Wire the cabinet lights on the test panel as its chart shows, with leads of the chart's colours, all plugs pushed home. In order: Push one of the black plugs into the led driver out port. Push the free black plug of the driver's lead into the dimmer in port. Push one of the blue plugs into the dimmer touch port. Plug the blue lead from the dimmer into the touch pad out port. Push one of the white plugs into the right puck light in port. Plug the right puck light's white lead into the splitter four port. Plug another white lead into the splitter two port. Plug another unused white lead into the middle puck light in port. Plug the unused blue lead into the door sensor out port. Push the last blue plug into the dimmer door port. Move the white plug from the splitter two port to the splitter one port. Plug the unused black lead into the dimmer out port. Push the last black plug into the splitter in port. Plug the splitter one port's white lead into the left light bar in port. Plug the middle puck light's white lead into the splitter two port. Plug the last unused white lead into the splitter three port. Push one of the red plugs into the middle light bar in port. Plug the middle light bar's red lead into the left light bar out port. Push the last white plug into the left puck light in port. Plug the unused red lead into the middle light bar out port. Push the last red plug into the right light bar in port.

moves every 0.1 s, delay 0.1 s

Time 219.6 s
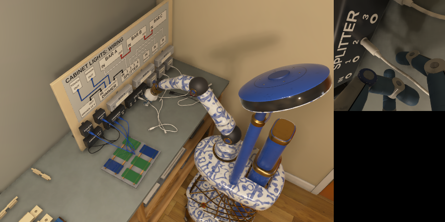C549 R463826564456585530570553453028t500528602i517510647m484509647e540730497

R490499506
R491498506
R493498505
R494499504
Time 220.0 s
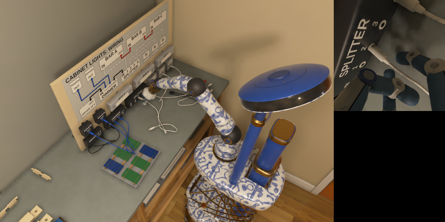C549 R460826566456585529570553453028t500528602i517510647m484509647e537733498

R496499502
R499500501
hold
hold
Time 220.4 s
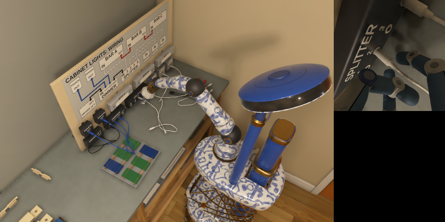C549 R458825567456585530570553453028t500528602i517510647m484509647e536733498

Ri492495500m508495500
Ri484491491m516491491
Ri484491491m516491491
Ri484491489m516491489
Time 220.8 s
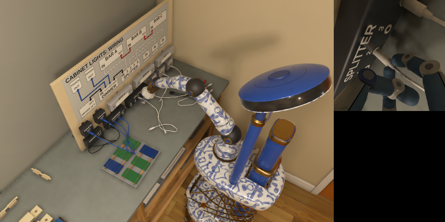C549 R458826567456585529570553453016t500528602i509504644m491504644e536733498

Ri484493489m516493489
Ri483495489m517495489
hold
hold
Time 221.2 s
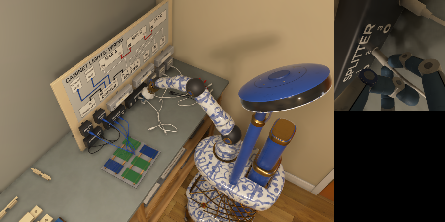C549 R458826567456585529570553453015t500528602i509502643m491502643e536733498

Rt500500499
Rt500500498
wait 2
R501498500
R502498499
R504498497
R506498496
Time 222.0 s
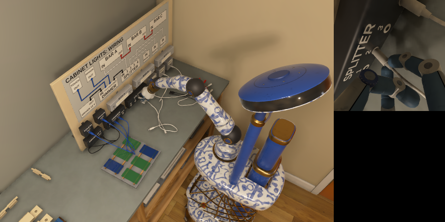C549 R459825567456585530570553453015t500528600i509501643m491501643e537733498

R507498495
R509498494
R510498493
R510498493
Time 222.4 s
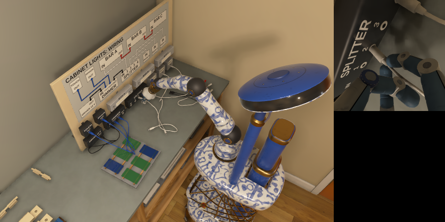C549 R461825565456584530570553453013t500528600i507499641m492498642e539731497

R510499493i485499490m516499490
R511498493i485500491
R508498495
Rt500500501
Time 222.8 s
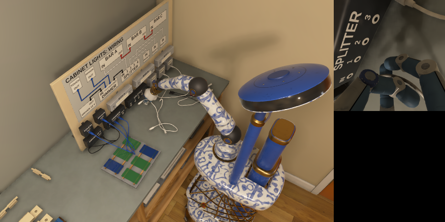C549 R464825563456585530570553453011t500528600i505498640m495497640e541729496

hold
Rt500500502
hold
hold
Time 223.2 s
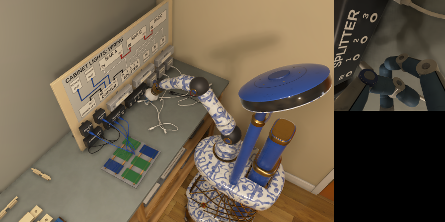C549 R464825563456585530570553453011t500528602i505498640m495497640e541729496

Rt500500498
hold
hold
hold
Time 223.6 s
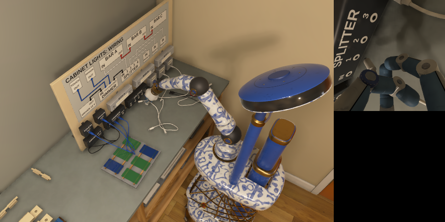C549 R464825563456585530570553453011t500528601i505498640m495497640e541729496

R500504494
R500508488t500500501
R500509485t500500502
R500508486
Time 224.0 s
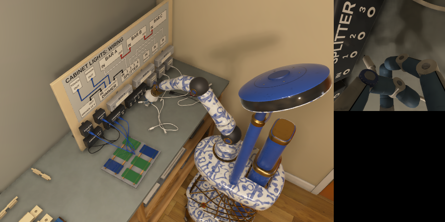C549 R464827560456585530570553453011t500528601i505498640m495497640e540728494

R500508487
R500507489
Rt500500498
R500501498
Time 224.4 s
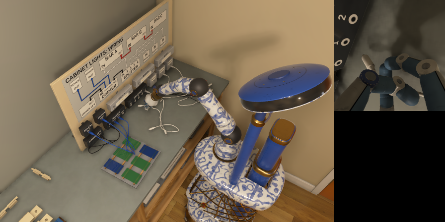C549 R464830555456585530570553453011t500528602i505498640m495497640e540728493

hold
hold
hold
Rt500500501
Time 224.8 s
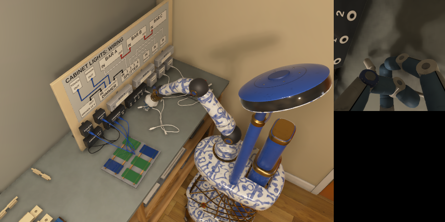C549 R464831555456585530570553453011t500528600i505498640m495497640e540728493

Rt500500502i510510507m490511507
Ri511511506m490512505
Ri511510505m490511505
Ri511507502m489508502
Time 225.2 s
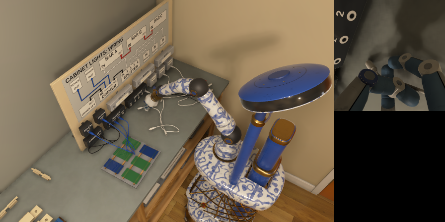C549 R464831555456585530570553453021t500528602i512507645m488506645e540728493

Rt500500499i509506502m490506502
Rt500500498i507504501m493504501
hold
hold
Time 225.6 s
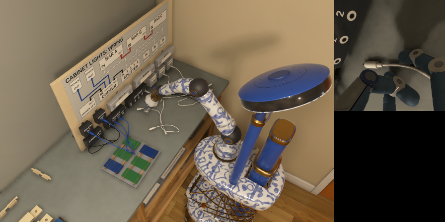C549 R464831555456585530570553453036t500528601i521512647m479512647e540728493

hold
Rt500500501
Rt500500502
Rt500500502
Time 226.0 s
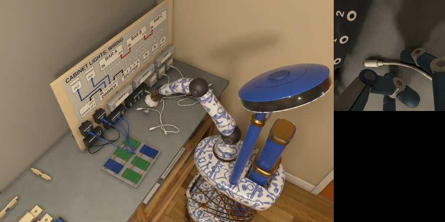C549 R464831555456585530570553453038t500528601i523513647m477513647e540728493

hold
hold
hold
hold
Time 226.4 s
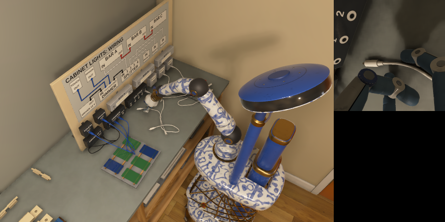C549 R464831555456585530570553453038t500528602i523513647m477513647e540728493

Ri494496500m506497500
hold
hold
hold
Rm501499500
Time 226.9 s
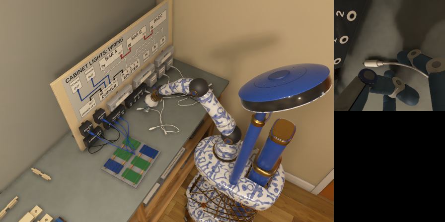C549 R464831555456585530570553453030t500528602i518510647m482510647e540728493

hold
hold
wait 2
R500496500500495500500
R499493501499489499500
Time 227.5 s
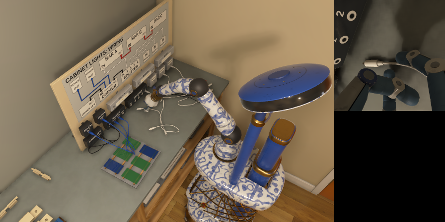C549 R464831555456585530570553453029t500528602i517509647m483510647e540728493

R499492501499484499500
R499493501499480499500
R500493502499474501500
R500492502499471502500
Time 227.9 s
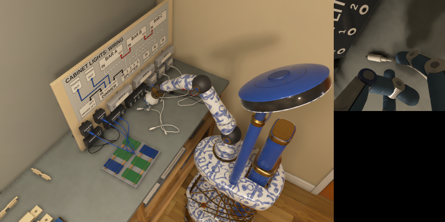C549 R464828555451586517581551472029t500528602i517509647m483510647e547728503

R500492503500473504500
R500493501500476505500
R500494501500481504500
R499494501500486504500
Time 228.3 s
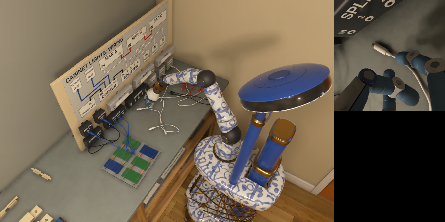C549 R463825555445583497583555504029t500528602i517509647m483509647e553731513

R499497501500492503500
hold
hold
hold
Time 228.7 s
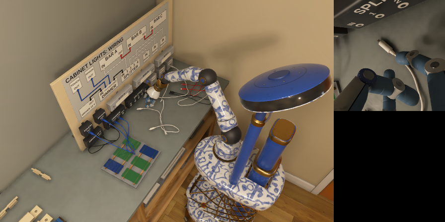C549 R463824555443582492581558512029t500528602i517509647m483509647e554732515

hold
R499501499
R497503499
R496504499500499500500
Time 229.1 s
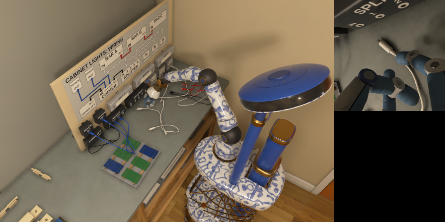C549 R463824555443582492581558512029t500528602i517509647m483509647e553732515

R496504499
R496504499
R496504499
R496504499
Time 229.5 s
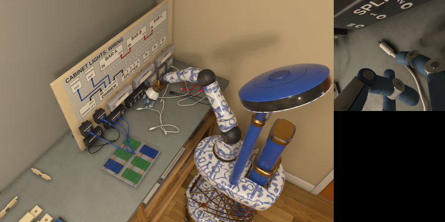C549 R461826555443582492581558513029t500528602i517509647m483509647e552734516

R496504499
R497504500
R497504500
R497505499
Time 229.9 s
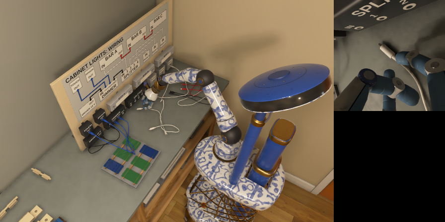C549 R459828554443582492581558512029t500528602i517509647m483509647e551735517

R497505499
R497504499500499500500
R497504500
R498505500
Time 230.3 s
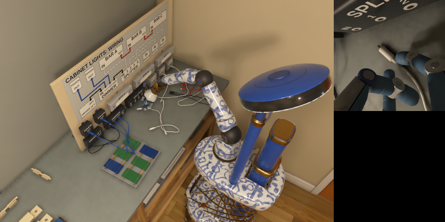C549 R458830554443582491581558513029t500528602i517509647m483509647e549737517

R499506499
R499506499
R499506500
R499505500
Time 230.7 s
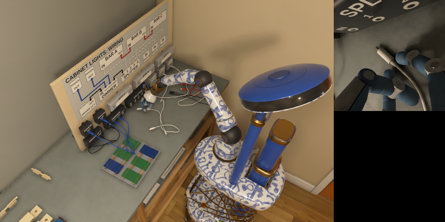C549 R457832554443582491581557513029t500528602i517509647m483509647e549738518

R500504500
Ri500501500m500501500
Ri500503501m500503501
Ri500505502m500505501
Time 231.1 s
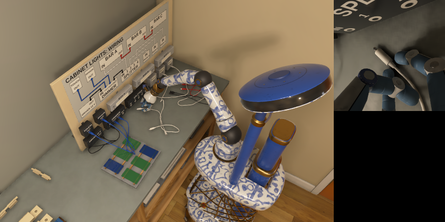C549 R457833554443582491581558513027t500528602i516508646m484508646e548738519

Ri500506502m500506502
Ri488496498m513496497
Ri483493490m515493493
Ri484493491m513494494
Ri489495492m508496495
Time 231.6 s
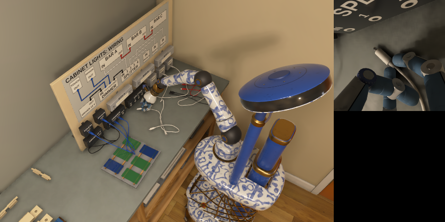C549 R457834554443582491581557513016t500528602i508504643m491505644e548739519

R500500500i492498496m508499497
Ri492500496m508500497
hold
Rt500500498
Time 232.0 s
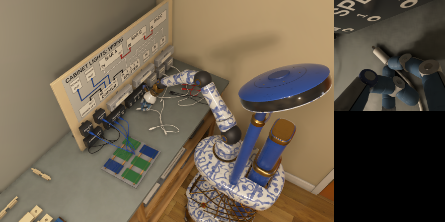C549 R457834554443582491581558513015t500528602i507503642m491504644e548739519

Ri493499497m509499496
hold
hold
Ri485492489m514493490
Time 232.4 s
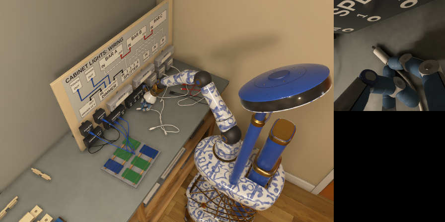C549 R457834554443582491581558513015t500528600i507503642m492504644e548739519

Rt500500501m516492489
Ri485493489
Rt500500502i486498491m515498492
Rm514500493
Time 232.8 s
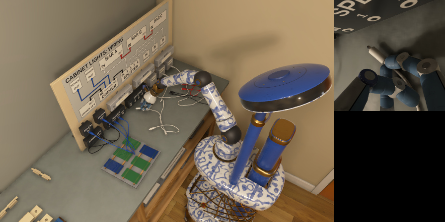C549 R457834554443582491581558513013t500528602i507498641m492499642e548739519

hold
Rt500500498m513500493
hold
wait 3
R502485498
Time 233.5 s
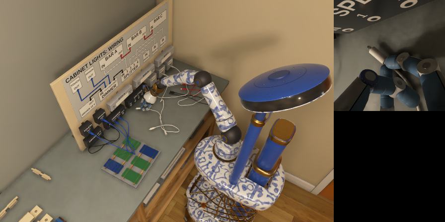C549 R457834554443582491581558513013t500528600i507499641m492499642e548739519

R504471497500501499500
R507467495499506498500e508480482
R508471494499512496500e507479477
R509477494498518494500e502478470
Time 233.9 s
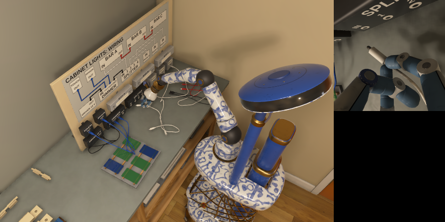C549 R460822552445583495583555505013t500528600i507499641m492499642e551731511

R509482493498523493500e496481465
R508488494499526493500
R507493495500528494500
R504498497501527496500
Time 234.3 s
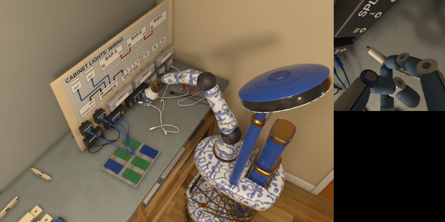C549 R464816550453588512584548473013t500528600i507499641m492499642e549724497

R500504499501524497500
R494512503501518498500e477507480
R489518507501512499500e473514487
R485520510501507499500e473517495
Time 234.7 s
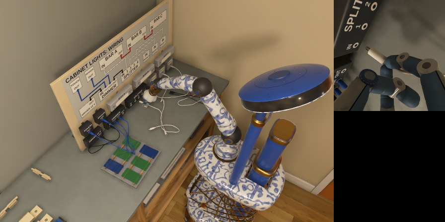C549 R462821552460589524575546452013t500528600i507499641m492499642e541726489

R485518511e477518501
R490511507e487511502
Re496504500
hold
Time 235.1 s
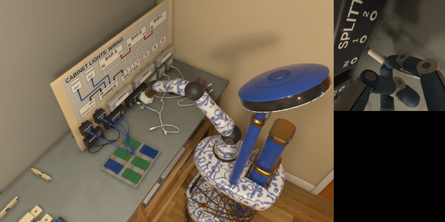C549 R458825555462589526574546451013t500528600i507499641m492499642e534731490

hold
Ri489499495m511499495
Ri482497488m518497488
Rt500500501
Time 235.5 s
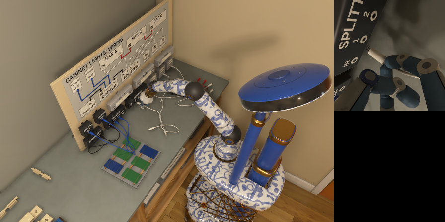C549 R458825555461589526574546451013t500528600i507499641m492499642e534731489

hold
Rt500500502m516498490
hold
hold
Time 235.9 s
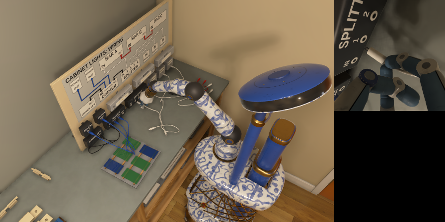C549 R458825555461589526574546451012t500528602i507498641m493499641e534731489

hold
hold
R499501502498502497500e492506497
R498501504496503494500
R496501504496503494500e485513498
